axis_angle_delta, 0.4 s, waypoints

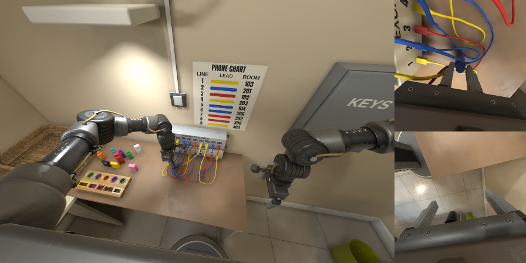R 374 -253 996, 0 0 -100, 100 -5 0, 110. L 536 215 882, 0 0 -100, -100 3 0, 27. Base. Camera 131 10 1572, 69 9 -72, 12 -99 0

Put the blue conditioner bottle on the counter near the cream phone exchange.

right position: 0.0 0.0 0.0; rotation: 0.19 0.11 0.98 0.1
left position: -1.3 0.9 6.0
base: 0.0 0.0 0.0
